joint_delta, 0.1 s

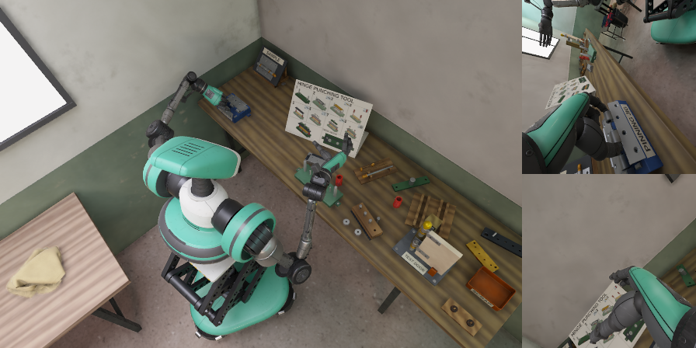R joints 19 21 10 143 27 -58 91, 526 -204 343, 67 74 -5, 74 -67 7, 96, tips 15 -12 123, 21 106 124, 4 106 125, -13 107 122, -28 104 102. L joints 57 59 -26 56 106 -89 -125, 573 467 77, 50 -10 -86, 17 98 -1, 39, tips 15 -11 124, 14 -83 125, 6 -45 63, -10 -43 56, -22 -42 51. Torso joints 180. Base. Camera -178 -625 1402, 35 42 -84, 64 -76 -11

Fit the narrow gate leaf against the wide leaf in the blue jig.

R500500500499500501500500 L534466485447475496478485t502470494i503530495m500501501r500501500l501500500 B500500500
